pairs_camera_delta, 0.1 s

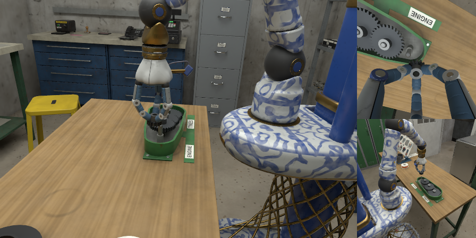R -65 -11 676, -5 92 40, -18 38 -91, 17, tips 0 -18 146, 15 9 146, -12 7 145. Base. Camera 387, 5 -91 -40

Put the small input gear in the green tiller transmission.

position x=+13 y=-4 z=+24 rotation rx=+0.4 ry=+0.3 rz=-0.3 grip=-15 thumb thumb_x=+0 thumb_y=+13 thumb_z=-6 index index_x=-17 index_y=-11 index_z=-10 middle middle_x=+16 middle_y=-8 middle_z=-9
